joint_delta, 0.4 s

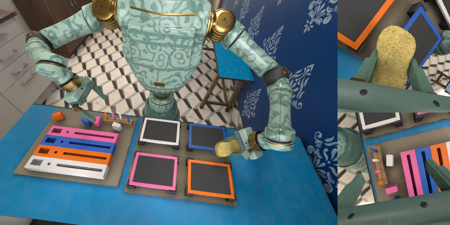R joints 52 63 -46 122 123 -101 -8, 387 -223 218, -1 42 -91, 100 0 -1, 110. L joints 56 57 -55 82 133 -113 -4, 448 342 131, -22 -39 -90, -83 -42 38, 51. Torso joints 367. Base. Camera 765 74 724, -62 -1 -79, -10 99 7

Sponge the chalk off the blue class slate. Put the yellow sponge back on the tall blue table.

L552442521237468525486499 B500500500
